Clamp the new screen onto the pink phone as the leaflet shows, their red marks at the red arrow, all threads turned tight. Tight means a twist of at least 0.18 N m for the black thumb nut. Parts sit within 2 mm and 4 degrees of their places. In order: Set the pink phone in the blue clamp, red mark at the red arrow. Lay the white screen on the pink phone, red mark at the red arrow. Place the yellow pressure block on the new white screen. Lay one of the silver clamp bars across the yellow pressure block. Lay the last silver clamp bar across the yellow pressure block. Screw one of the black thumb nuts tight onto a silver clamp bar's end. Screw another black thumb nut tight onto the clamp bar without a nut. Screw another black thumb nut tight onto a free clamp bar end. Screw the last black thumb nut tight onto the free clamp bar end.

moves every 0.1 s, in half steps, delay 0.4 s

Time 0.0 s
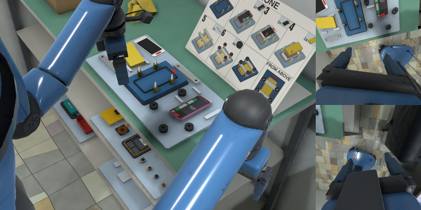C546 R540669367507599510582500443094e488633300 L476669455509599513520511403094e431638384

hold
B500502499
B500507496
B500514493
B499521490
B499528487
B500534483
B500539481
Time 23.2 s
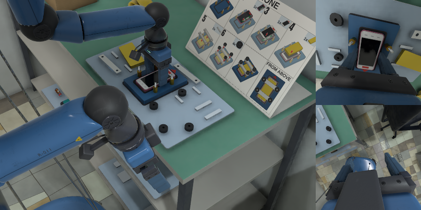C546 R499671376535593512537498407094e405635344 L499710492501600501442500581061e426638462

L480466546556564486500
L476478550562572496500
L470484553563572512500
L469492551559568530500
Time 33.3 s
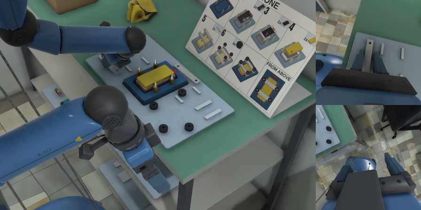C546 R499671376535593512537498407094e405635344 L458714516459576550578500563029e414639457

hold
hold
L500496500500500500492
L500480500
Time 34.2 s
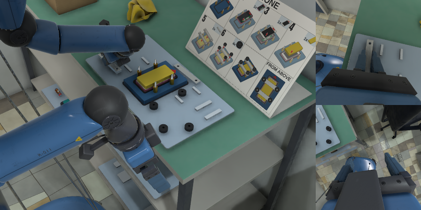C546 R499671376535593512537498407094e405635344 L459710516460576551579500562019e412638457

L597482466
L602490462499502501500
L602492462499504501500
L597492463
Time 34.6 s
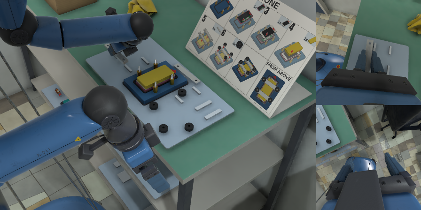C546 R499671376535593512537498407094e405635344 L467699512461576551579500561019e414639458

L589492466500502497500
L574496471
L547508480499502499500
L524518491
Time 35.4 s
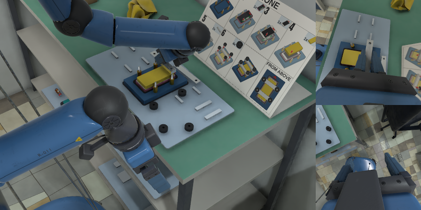C546 R499671376535593512537498407094e405635344 L504698499462576552581500559019e449633461

hold
hold
hold
hold
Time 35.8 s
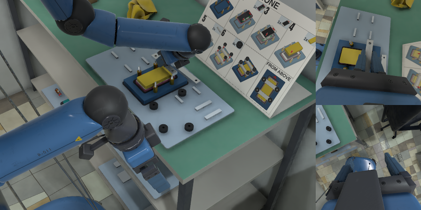C546 R499671376535593512537498407094e405635344 L504699499462577552581500558019e449633461

L499502501
L499506501
L500508500500502500500
L501508499
L500508500
L500508500
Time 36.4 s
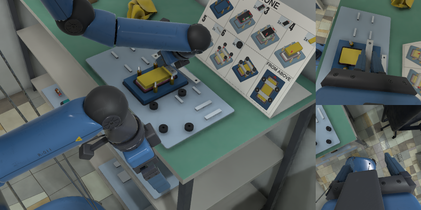C546 R499671376535593512537498407094e405635344 L504699499462576552581500558019e449633461

L500510500
L500510500
L500508500
L500508500
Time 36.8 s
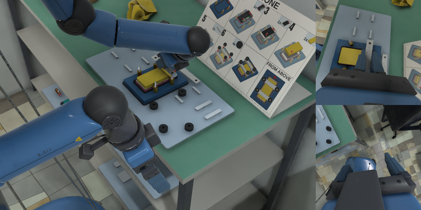C546 R499671376535593512537498407094e405635344 L504701499463576553582500558019e450632461

L500510500
L499508499
hold
hold
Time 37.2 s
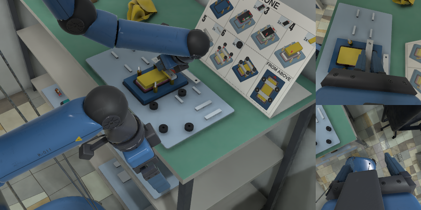C546 R499671376535593512537498407094e405635344 L504704499463576553582500558019e451632462

hold
L500500500499500499510
hold
hold
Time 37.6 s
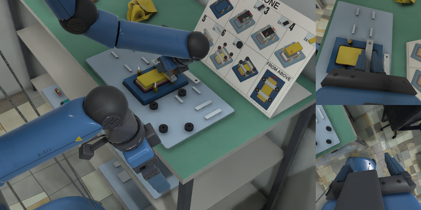C546 R499671376535593512537498407094e405635344 L504705499463576553582500558019e451632461

hold
hold
hold
L500488500500498497496
L501466501500496494500
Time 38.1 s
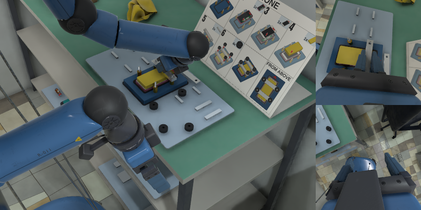C546 R499671376535593512537498407094e405635344 L504705499463577552582500558029e451632462

L507462502502484476500
L516476502507468446500
L521490505506454428500
L525498504501446419500
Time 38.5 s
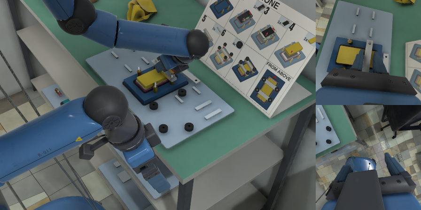C546 R499671376535593512537498407094e405635344 L504702499464578552581498559025e449633461

L527502502495444419500
L528504504490444419500
L528502504481442422500
L527500502474440426500
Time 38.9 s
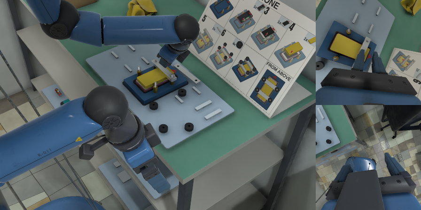C546 R499671376535593512537498407094e405635344 L509698499490588547547462580025e436637461

L525500501465436431500
L524502502457436439500
L524504502448434448500
L523506501439432459500
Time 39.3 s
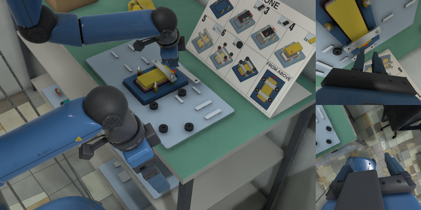C546 R499671376535593512537498407094e405635344 L515699500524589539483465592025e423638460

L521506499434432471500
L518508499431432482500
L516510496428434494500
L516508496428434505500
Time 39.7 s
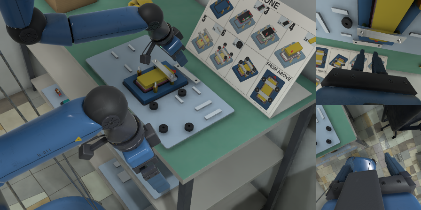C546 R499671376535593512537498407094e405635344 L520700500544587522433516573025e420639460

L514508498429434515500
L513508496430434522500
L511508498433436528500
L511506498438442531500
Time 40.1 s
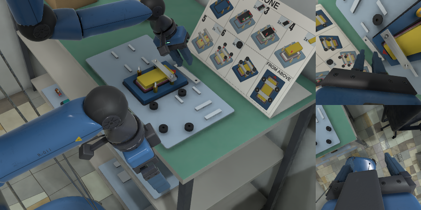C546 R499671376535593512537498407094e405635344 L524702500545589497411545512025e428638464

L509510497451454527500
L504516499470470520500
L501516499484484512500
hold
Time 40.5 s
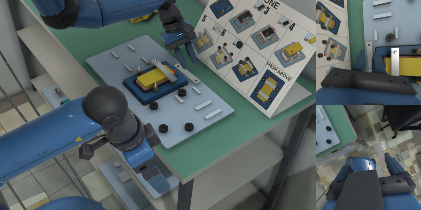C546 R499671376535593512537498407094e405635344 L527704499535589470415517451025e441634474

hold
hold
hold
L500500500500500500500
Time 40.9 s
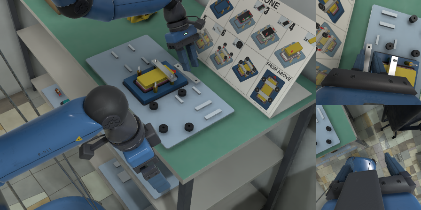C546 R499671376535593512537498407094e405635344 L527707499531587461422500437025e446631479

hold
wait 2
L500502500
L501506499
L503508497
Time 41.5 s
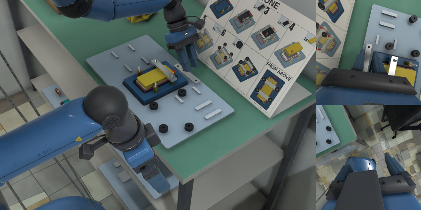C546 R499671376535593512537498407094e405635344 L527706499531587461422500437025e446631479

L503510497
L503510497
L503510497
L503510494
L503510494
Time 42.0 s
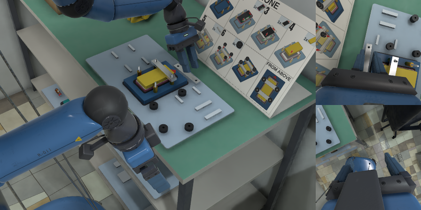C546 R499671376535593512537498407094e405635344 L528708499531587461422500437025e447631479

L504508496
L504508496
L503508497
L502510496
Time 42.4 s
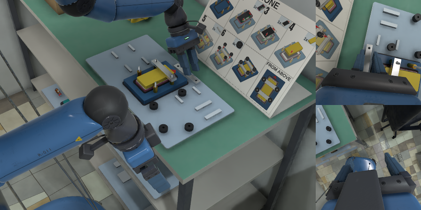C546 R499671376535593512537498407094e405635344 L529710498531587461422500437025e448630479

L503510494
L504508496
L503506497
hold
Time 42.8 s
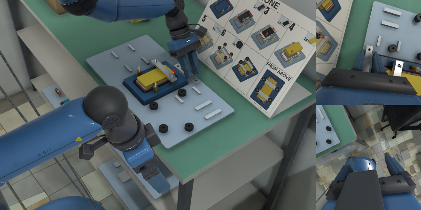C546 R499671376535593512537498407094e405635344 L529713497531587461422500437025e449630480

hold
hold
L500500500500500500489
hold
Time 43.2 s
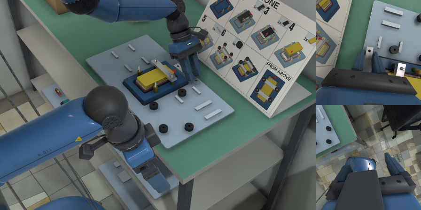C546 R499671376535593512537498407094e405635344 L530714496531587461422500437025e450629480

L500500500
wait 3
L500492500
L500474500500500500492
L494454497
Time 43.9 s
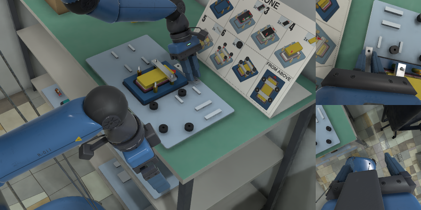C546 R499671376535593512537498407094e405635344 L530714496531587461422500437019e451629480

L483436491500502500500
L464436482
L437452471499504499500
L415470462
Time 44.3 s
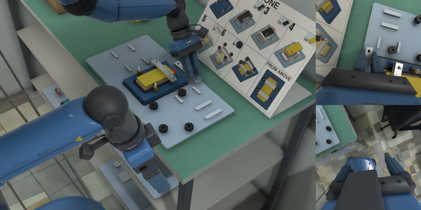C546 R499671376535593512537498407094e405635344 L530709496531587462422500437019e448631478

L405482455499504501500
L407488456499504501500
L416492461499504501500
L436502470499504501500
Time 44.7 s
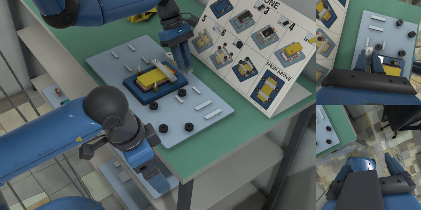C546 R499671376535593512537498407094e405635344 L517698490531587461421501439019e433637469

L464516482
L485520492
L496512498
hold
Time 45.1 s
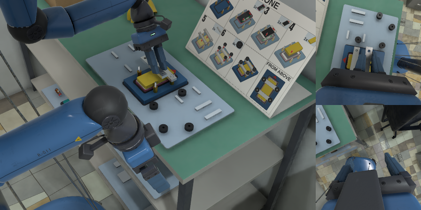C546 R499671376535593512537498407094e405635344 L499696482530587460419500441019e417639459

hold
hold
hold
hold
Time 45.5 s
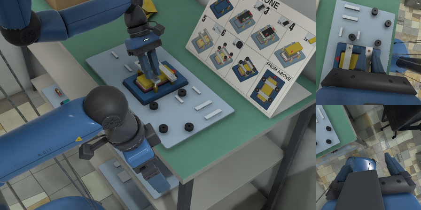C546 R499671376535593512537498407094e405635344 L497699481529587459419500441019e416639458

hold
hold
L500502500
L499504499500502500500
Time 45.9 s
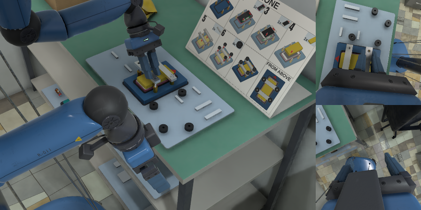C546 R499671376535593512537498407094e405635344 L497699481529587460419500441019e416639458

L499506499
L500508500
L500508500
L500508500
L500510500
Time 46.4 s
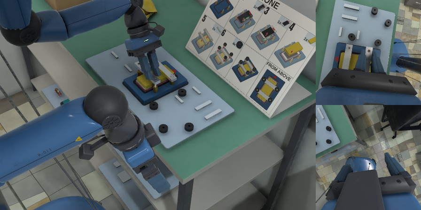C546 R499671376535593512537498407094e405635344 L497700480529587459419500442019e416639458

L500510500
L499508501
L499508501
L500508500
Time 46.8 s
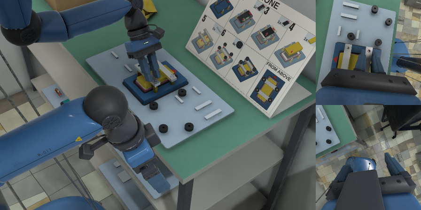C546 R499671376535593512537498407094e405635344 L497702480529587459419499442019e416639458

L500508500
L500506500
hold
hold
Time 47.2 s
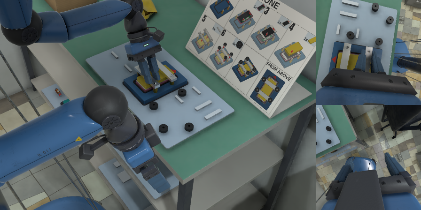C546 R499671376535593512537498407094e405635344 L497704481529587459419500442019e417639458

L500500500500500500510
hold
hold
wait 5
L500492500
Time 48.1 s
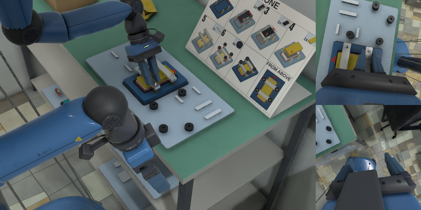C546 R499671376535593512537498407094e405635344 L497705481529587459419500442019e417639459

L500474500
L500462492505496506507
L499458473515486519500
L500468453527478532500
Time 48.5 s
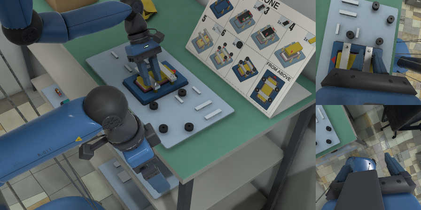C546 R499671376535593512537498407094e405635344 L497705481529587459419500442029e417639458

L502490441537470539500
L502510438541466538500
L501534455533474526500
L501550472521482516500
